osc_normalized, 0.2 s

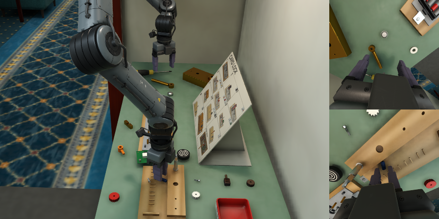R 215 -377 33, 0 1 -100, -47 -88 -1, 22. L 210 246 132, 0 0 -100, -87 -50 0, 77. Base. Camera 230 -1237 849, -1 84 -54, 100 2 2

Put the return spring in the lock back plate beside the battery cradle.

[0.001, 0.004, -0.060, 0.000, 0.000, 0.000, 0.53, 0.000, 0.000, 0.000, 0.000, 0.000, 0.000, -0.65, 0.000, 0.000, 0.000]
